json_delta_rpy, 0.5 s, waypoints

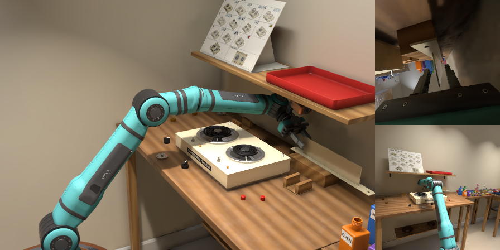R 836 -576 97, -32 -85 -41, 94 -35 0, 36. Base. Camera -627 -1351 826, 67 64 -38, 69 -72 -1

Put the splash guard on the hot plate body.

{"arm": {"position": {"x": -15.4, "y": -42.5, "z": -2.7}, "rotation": {"roll": -0.1, "pitch": 0.0, "yaw": 0.1}}, "base": {"forward": 0.0, "left": -0.1, "turn_left": 0.0}}
